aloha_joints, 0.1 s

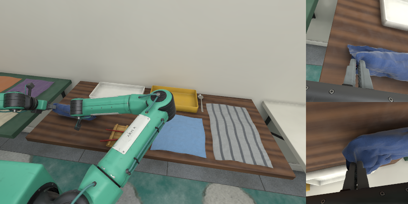R joints 106 31 -107 119 -129 70 -82, 607 -53 87, 69 13 -71, -8 99 10, 3. L joints 101 53 -102 124 -128 62 -102, 613 186 85, 68 -17 -71, -13 -99 11, 6. Torso joints 472. Base. Camera -41 -431 698, 78 4 -62, 8 -100 4
[1.763, 0.928, -1.785, 2.161, -2.228, 1.081, -1.782, 0.06, 1.848, 0.534, -1.864, 2.081, -2.245, 1.219, -1.428, 0.02, 0.472, 0.000, 0.000, 0.000]

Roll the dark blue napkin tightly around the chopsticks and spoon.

[1.763, 0.928, -1.785, 2.159, -2.226, 1.081, -1.784, 0.07, 1.849, 0.535, -1.864, 2.081, -2.243, 1.219, -1.429, 0.04, 0.472, 0.000, 0.000, 0.000]
